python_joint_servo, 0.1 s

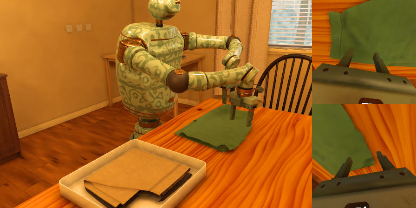R joints 82 18 -75 71 114 -117 20, 563 -101 873, -7 2 -100, 94 -33 -7, 74. L joints 96 40 -102 117 111 -95 93, 420 151 872, -2 1 -100, -25 -97 0, 58. Torso joints 282. Base. Camera 875 -1209 1332, -53 78 -32, 83 55 -3
right.servo_j([1.427, 0.310, -1.302, 1.248, 1.983, -2.044, 0.344])
right.gripper.move(0.074)
left.servo_j([1.684, 0.697, -1.773, 2.045, 1.937, -1.662, 1.615])
left.gripper.move(0.058)
torso.move(0.282)
base.move(0.000, 0.000, 0.000)

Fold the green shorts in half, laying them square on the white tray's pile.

right.servo_j([1.419, 0.280, -1.297, 1.242, 1.967, -2.046, 0.269])
left.servo_j([1.685, 0.679, -1.788, 2.106, 1.904, -1.654, 1.695])
